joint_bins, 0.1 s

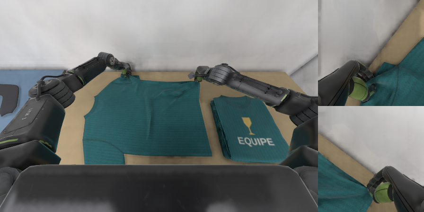R joints 67 54 -77 110 31 -64 66, 560 -224 94, 22 -1 -98, 98 -1 22, 0, tips 15 50 120, 19 59 126, 3 57 126, -12 51 122, -28 53 109. L joints 72 29 -80 49 77 -43 -1, 687 224 15, 0 1 -100, -93 36 0, 8, tips 16 -40 122, 21 -61 124, 4 -66 125, -13 -63 122, -27 -64 109. Torso joints 392. Base. Head 0 57. Camera 93 0 547, 54 0 -84, 0 -100 0

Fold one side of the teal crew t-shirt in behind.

128 128 128 128 128 128 128 0 128 128 128 128 128 128 128 128 128 128 128 128 128 128 128 128 128 128 129 128 128 128 11 128 127 128 128 129 128 128 128 128 128 129 128 128 129 128 128 128 128 128 128 128
